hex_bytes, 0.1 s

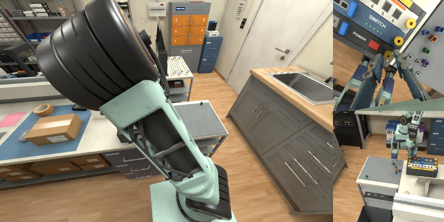R -48 525 428, 1 100 0, 56 0 83, 28. Base. Camera 676, 0 72 69, 100 0 0

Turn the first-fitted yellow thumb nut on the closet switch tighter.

81C8217F87EF7ED5D6C6D800800800
